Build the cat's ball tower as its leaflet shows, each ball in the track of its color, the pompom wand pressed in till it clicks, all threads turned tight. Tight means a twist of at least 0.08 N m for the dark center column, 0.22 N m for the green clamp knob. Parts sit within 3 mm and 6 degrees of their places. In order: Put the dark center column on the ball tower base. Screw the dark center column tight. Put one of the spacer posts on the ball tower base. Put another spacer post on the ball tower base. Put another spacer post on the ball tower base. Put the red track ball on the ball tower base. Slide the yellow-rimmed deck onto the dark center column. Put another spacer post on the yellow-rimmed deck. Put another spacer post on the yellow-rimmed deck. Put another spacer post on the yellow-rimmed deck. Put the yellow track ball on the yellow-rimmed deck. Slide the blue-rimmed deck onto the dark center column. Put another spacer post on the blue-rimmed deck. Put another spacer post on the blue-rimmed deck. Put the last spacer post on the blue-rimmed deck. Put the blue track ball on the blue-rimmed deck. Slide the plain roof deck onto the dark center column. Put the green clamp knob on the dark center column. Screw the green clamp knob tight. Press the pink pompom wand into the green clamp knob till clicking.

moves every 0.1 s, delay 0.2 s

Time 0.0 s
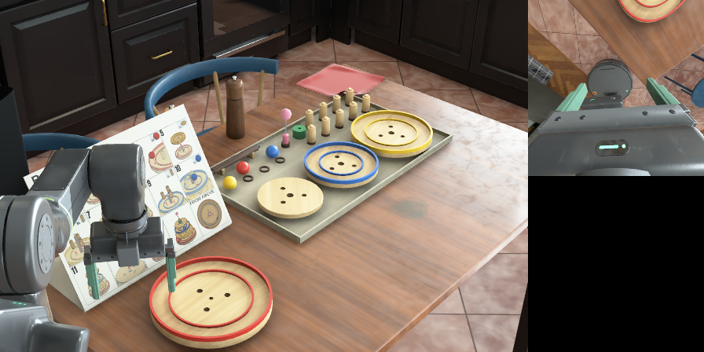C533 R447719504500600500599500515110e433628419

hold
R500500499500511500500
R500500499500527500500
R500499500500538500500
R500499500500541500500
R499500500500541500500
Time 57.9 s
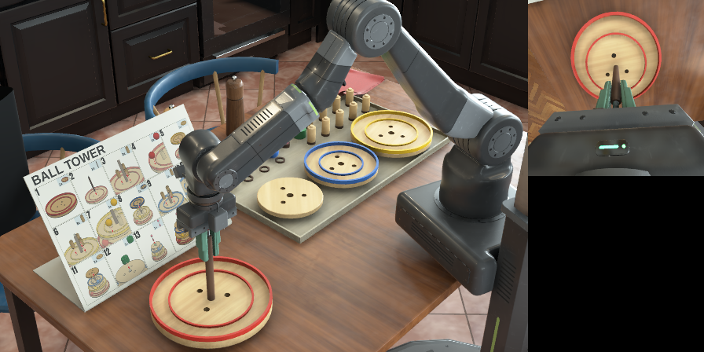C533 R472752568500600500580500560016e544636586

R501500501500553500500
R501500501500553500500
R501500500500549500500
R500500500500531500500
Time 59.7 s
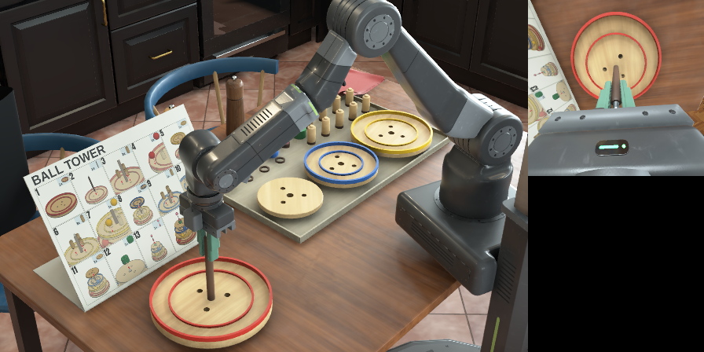C533 R472752568500600500570500428016e544636586

hold
R501492500
R501478500
R501467501
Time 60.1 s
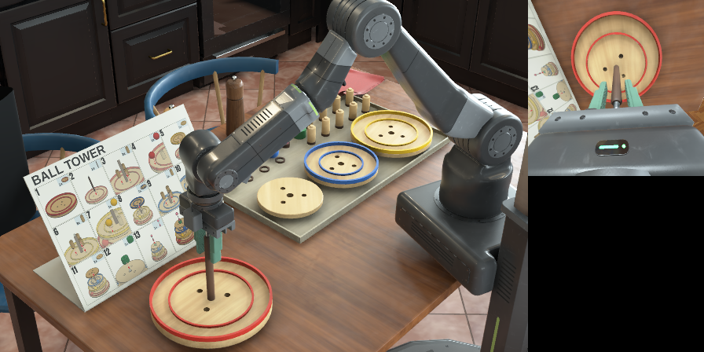C533 R472752568500600500570500428032e544636586

R501462501
R503464506500501499504
R507469516501503498500
R512481529501505497500
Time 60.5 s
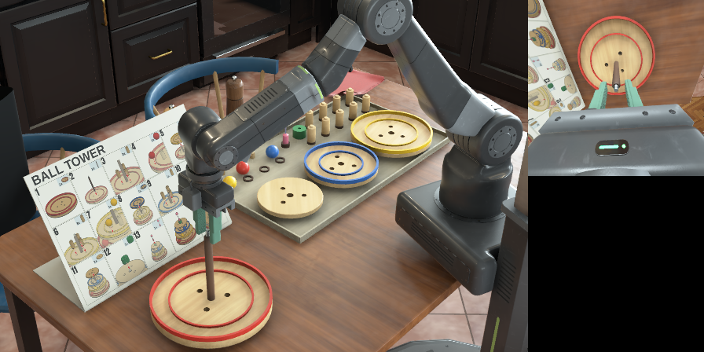C533 R473738568499600500570500428032e548631589

R517497542501505496500
R521508551502505496500
R522510553502505496500
R522510552502505496500
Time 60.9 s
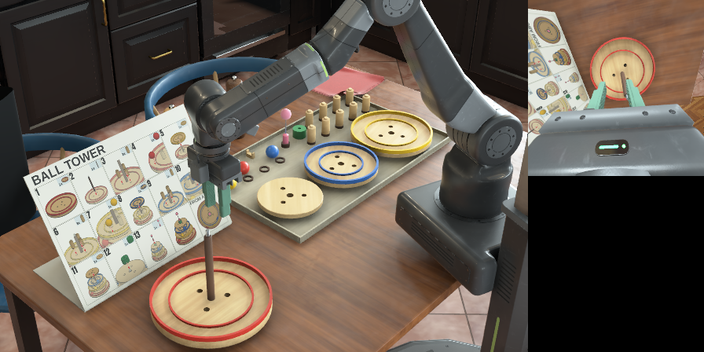C533 R478732582504600501565498424036e553625595

R522509552502505496500
R522510552502505496500
R522510552502505497500
R522509552502505497500
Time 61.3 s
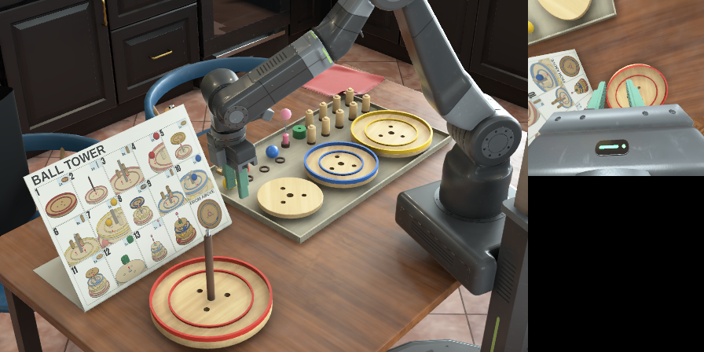C533 R487737604510599503559497419036e554622605

R522509551502505496500
R521510551503505496500
R522510551503505496500
R522509552502505496500
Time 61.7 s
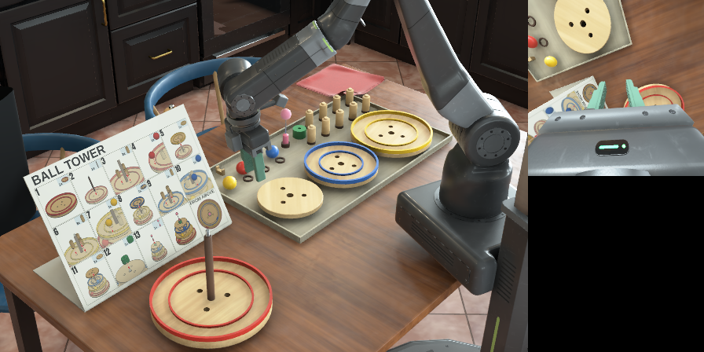C533 R496741627516599505552496415036e554620614

R522509552502505496500
R522510551502505496500
R522510551502505497500
R522509551503505497500
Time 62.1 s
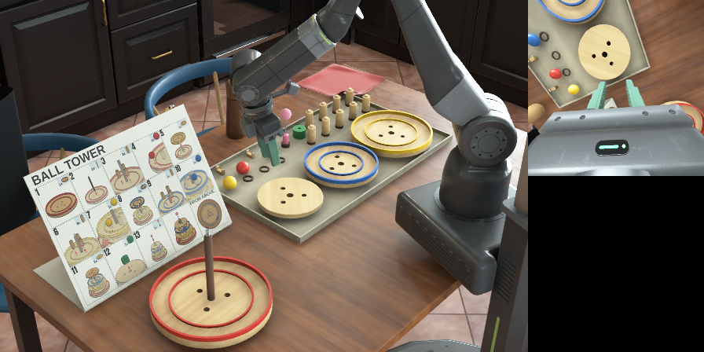C533 R504746649522597506545496411036e553621624

R522509551503505496500
R522510551502505496500
R522509551502505496500
R522509551503505497500
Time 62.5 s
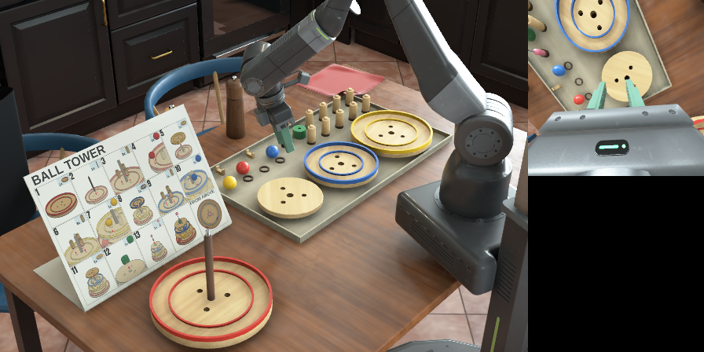C533 R513750671527596507538496408036e551624636

R521509551503504497500
R522509551502504496500
R522509550502505496500
R522509551503505496500
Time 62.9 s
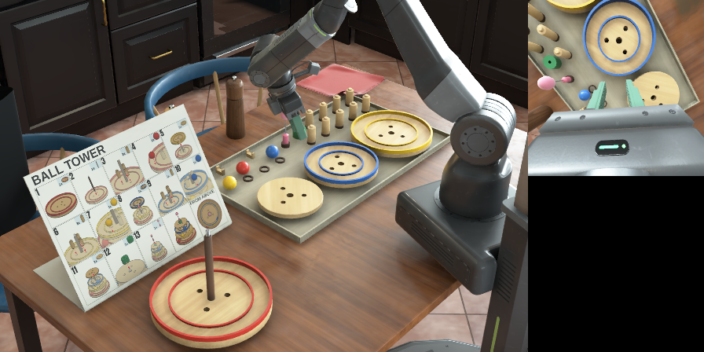C533 R522754693533594507531497405036e549628649

R522509551503505497500
R522509550502505497500
R522509550502505496500
R522509550502505496500
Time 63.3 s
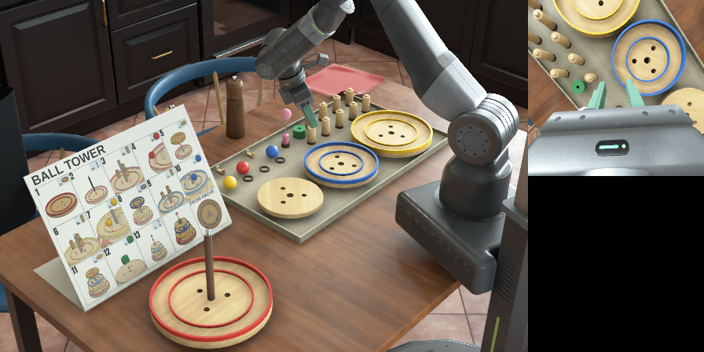C533 R531759716538592507523498403036e549635664

R522509549503505496500
R518510541503504497500
R511513526
R505511512
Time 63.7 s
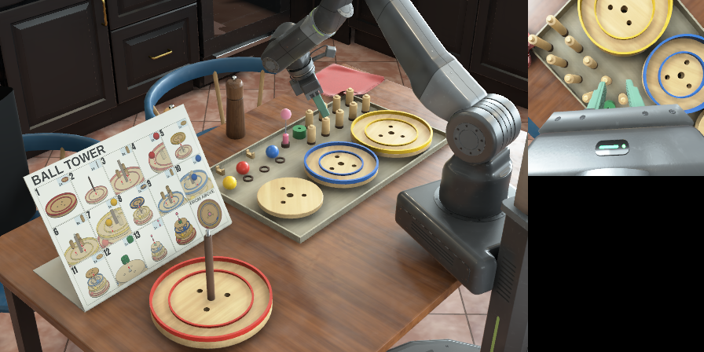C533 R539763737544589506516499401036e550644678

R502505503
hold
hold
hold
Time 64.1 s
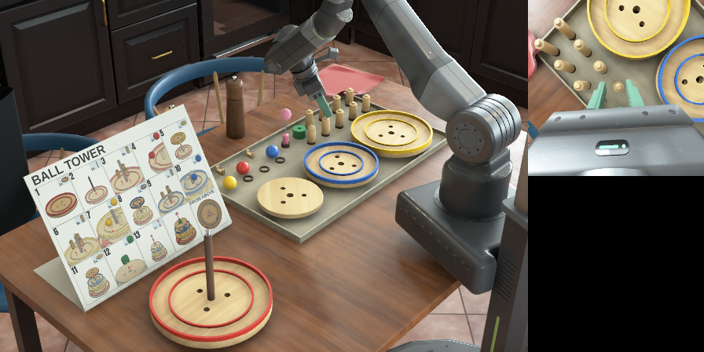C533 R541767742545589507515500401036e550649684

hold
hold
R501499498
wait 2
R500499499
hold
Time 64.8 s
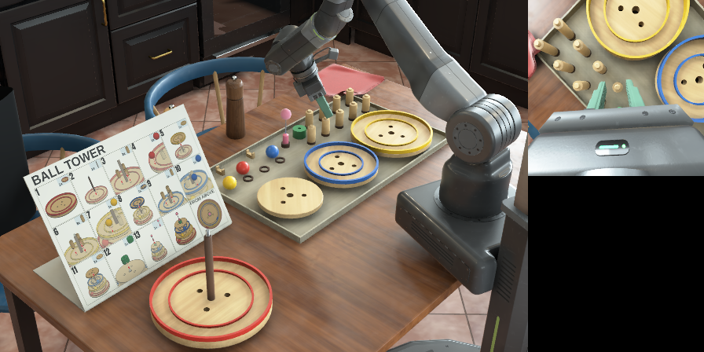C533 R541767742545589507515500401036e550649684

R501501499
R501513499500501500500
R500525498
R500526498
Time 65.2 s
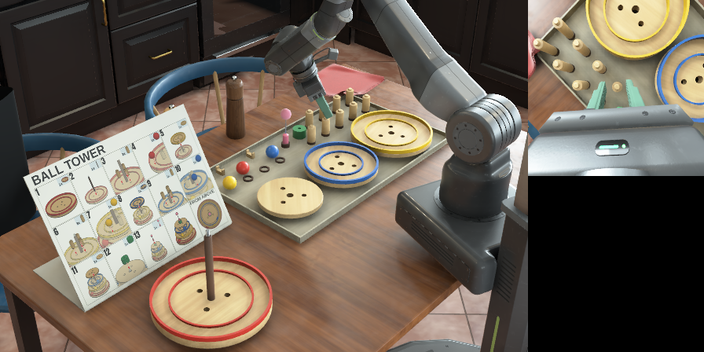C533 R541767742545589507515500401036e550649684

R500519499500500500464
R501509499
R501503500
hold
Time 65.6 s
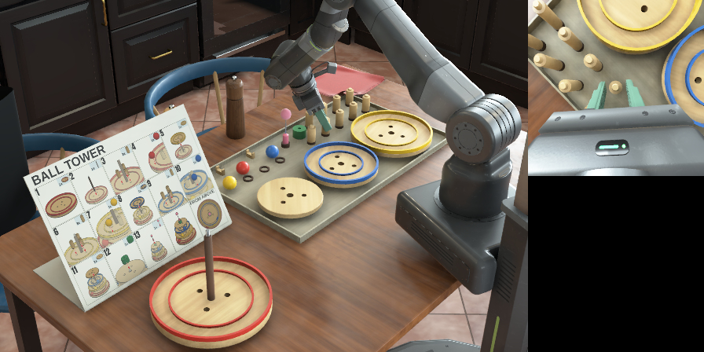C533 R541777741545589506514500401035e546655686

R501497500
R501489499499498500500
R501478499497494501500
R499468497492484501500
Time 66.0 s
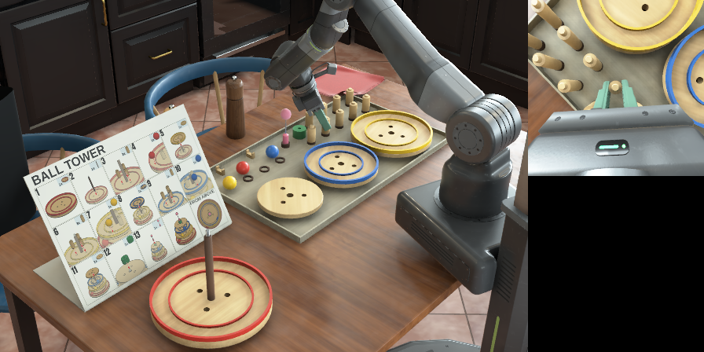C533 R541777741545589506514500401020e546656687

R497464493486474502500
R491473481484468502500
R485486468483467502500
R481495458483466502500
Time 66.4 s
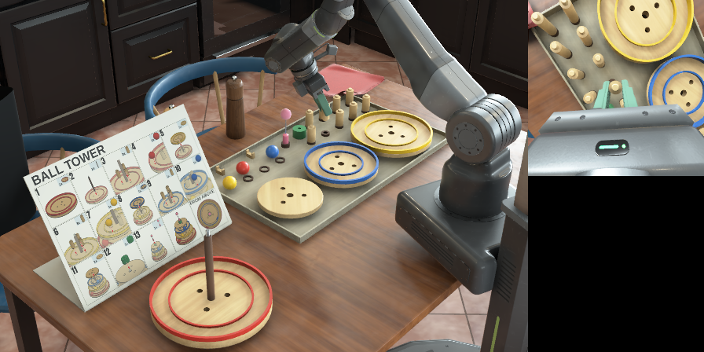C533 R540764739541591506542487410020e550647682

R480500455484466503500
R480501454484465503500
R479501454484465503500
R479502453484466503500
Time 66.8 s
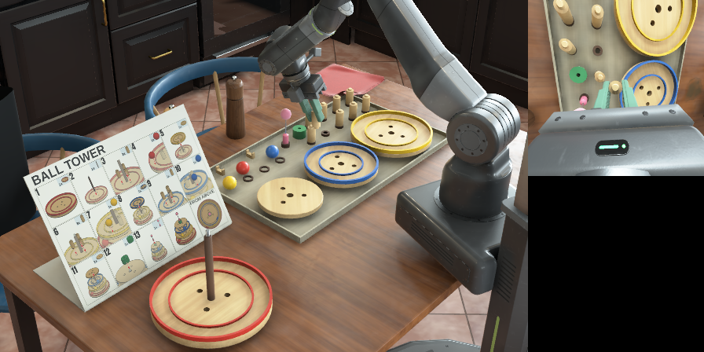C533 R531763721536593504580471448020e549640672

R479502453485466504500
R480501454485465504500
R480501454485465504500
R480502454486465504500
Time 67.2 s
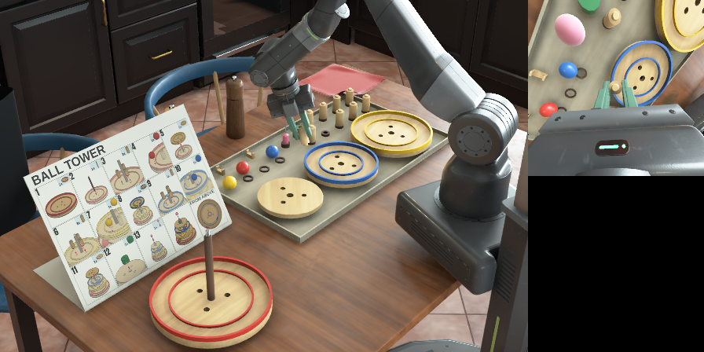C533 R522763701531595500595469502020e546636662

R479501455486465505500
R480501455486465505500
R480501454486464505500
R480501454487464505500
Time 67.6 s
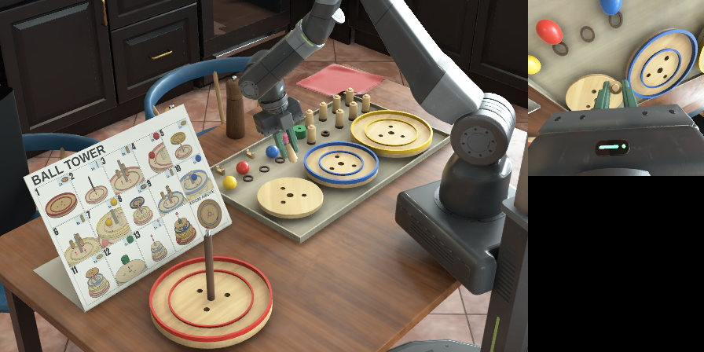C533 R513764682527596495581480555020e542634651

R480501454487465505500
R481501454487465506500
R481501455487465507500
R480501455487465507500
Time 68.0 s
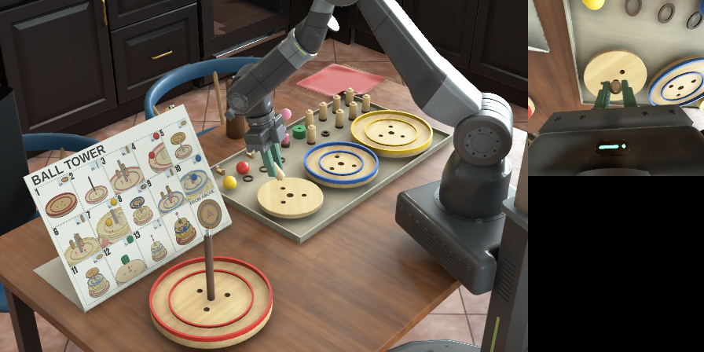C533 R505765661524596490542499591020e539634641

R480501455487464507500
R480501454488464507500
R480500455488465508500
R481501455488465508500
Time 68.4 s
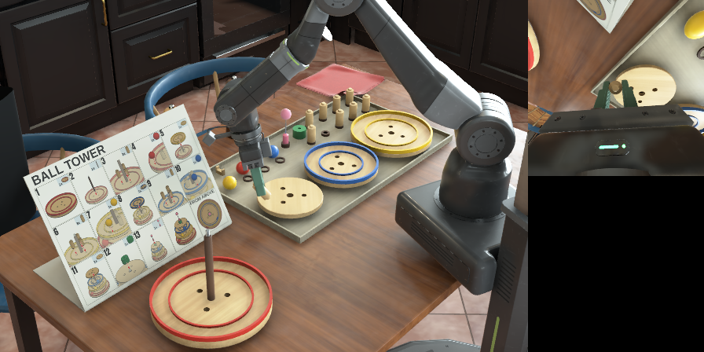C533 R496766642522596484489519598020e536635631

R481501455487465508500
R481501454487465508500
R481501455488465509500
R481501455488465510500
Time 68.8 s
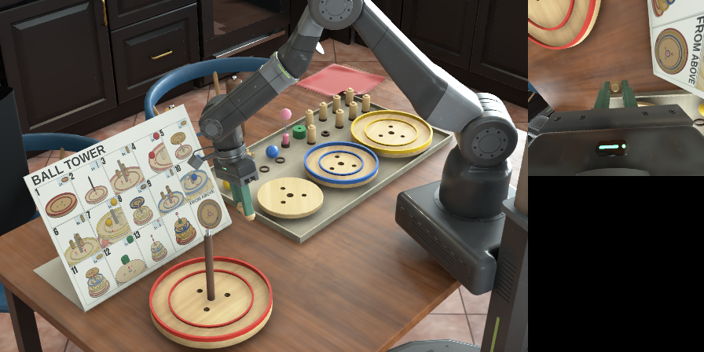C533 R488767622521595478440531573020e533638622

R481500455487465510500
R481500456487465510500
R481501456487466511500
R481501455487466511500
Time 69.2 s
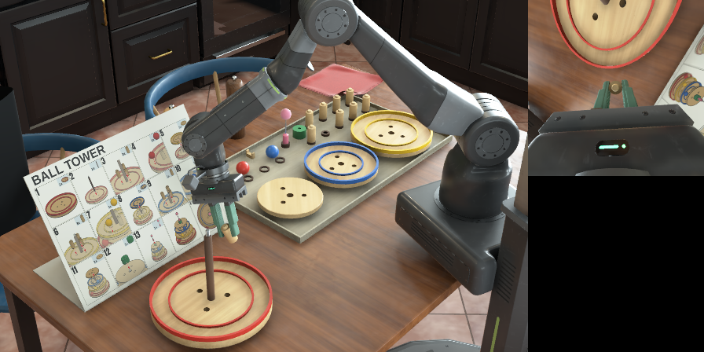C533 R479767602522593472408529526020e530643613

R481500455487466511500
R481501456487467512500
R483502459488469512500
R489506472491478508500
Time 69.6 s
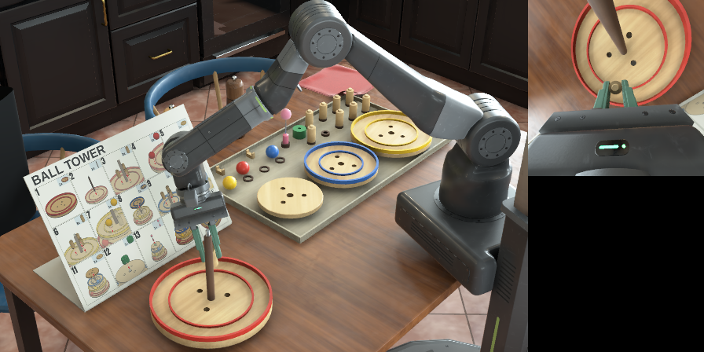C533 R471768583524591465405514473020e526649604

R494509485495489504500
R498507495497496502500
R500502499499499501500
hold
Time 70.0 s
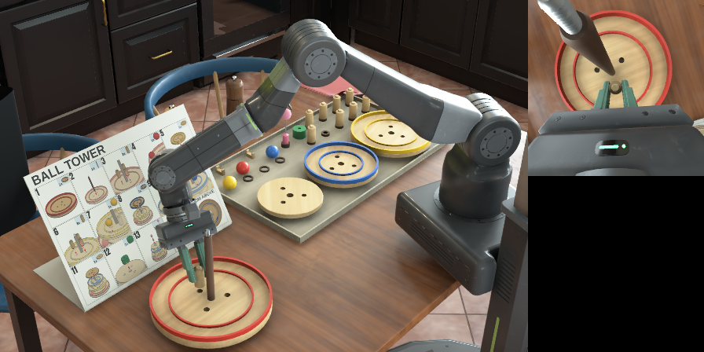C533 R467771572525589462415501447020e523656598

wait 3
R501499501
hold
R501499501
hold
hold
R501503501
R501507502
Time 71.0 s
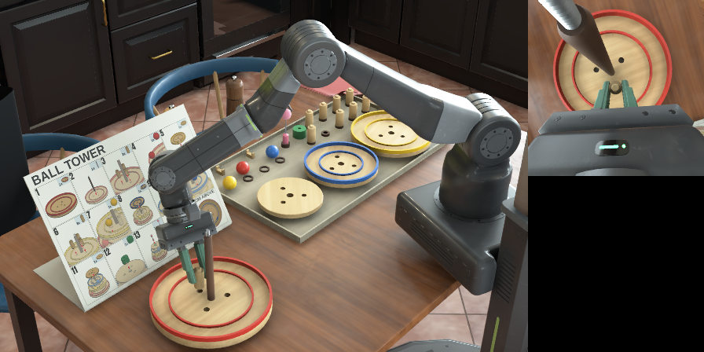C533 R467771572525589462415500447020e523657598

R501509501
R501508500
hold
R501501501
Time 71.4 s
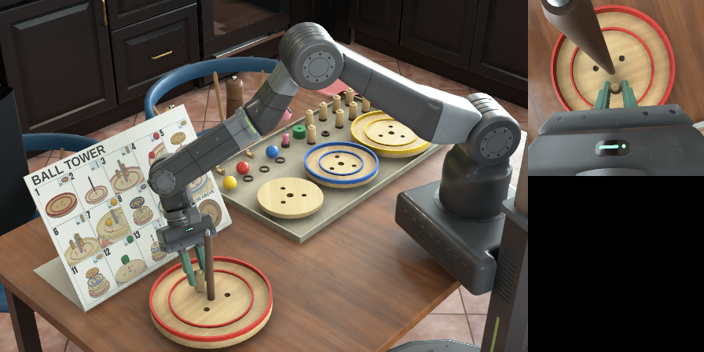C533 R467774573525589461415500447020e522658598

hold
hold
R501500501500500500510
hold
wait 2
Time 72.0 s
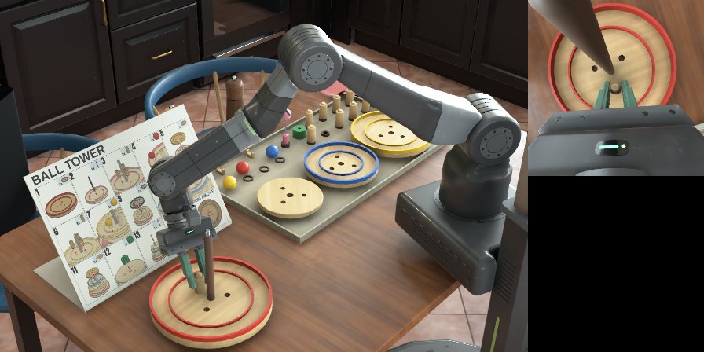C533 R467775572525589461415500447020e521659599

hold
hold
R501492500
R501479500
R501466501502506499505
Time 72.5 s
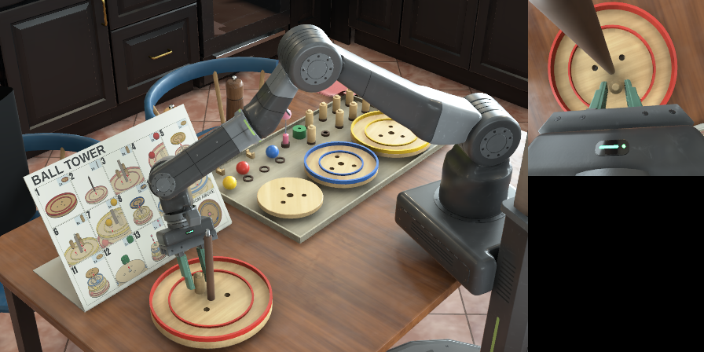C533 R467775573525589461415500447030e521659599

R501457502507516495500
R504459510510525491500
R509471525512531490500
R514484540513533490500
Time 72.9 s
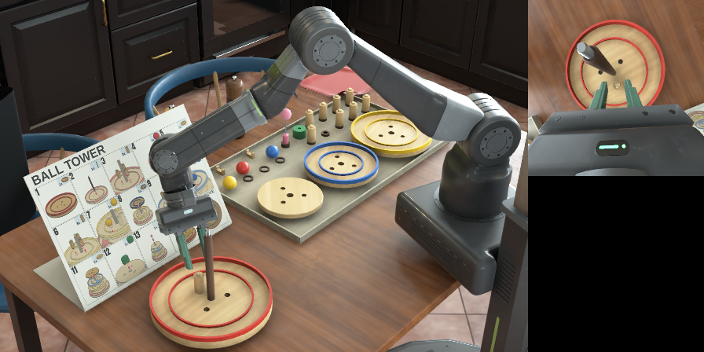C533 R467760573523590463408507461030e526650599

R517492549513533490500
R519497552512534490500
R520499553512534490500
R520499553512534491500
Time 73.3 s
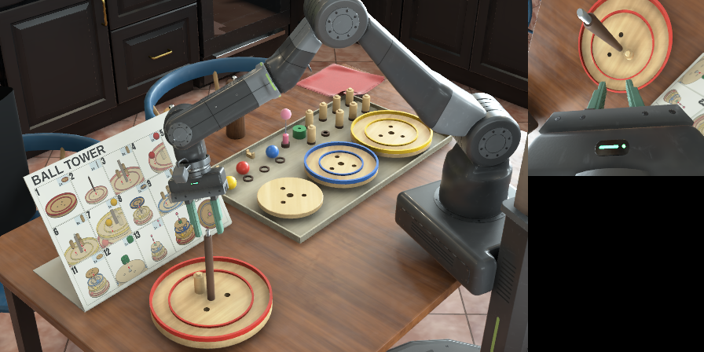C533 R473754591520593470404524511035e533640606

R520498553513534492500
R520498553513534492500
R520498553512534492500
R519498553512534493500
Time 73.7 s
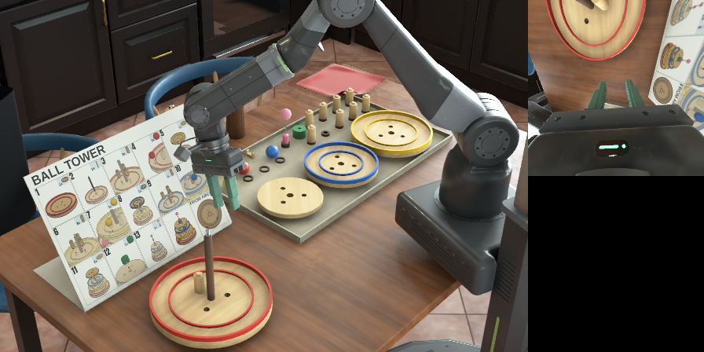C533 R480753614518596478426528561035e537634615

R519498553512534493500
R520498553512534494500
R521498553512534494500
R521497552513535495500
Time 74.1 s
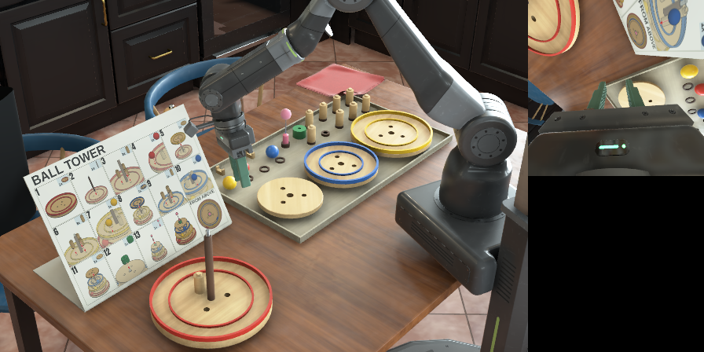C533 R488753637519597485470520593035e540631625

R520498552513535495500
R520498552512534496500
R521498553512534496500
R521498553513535496500
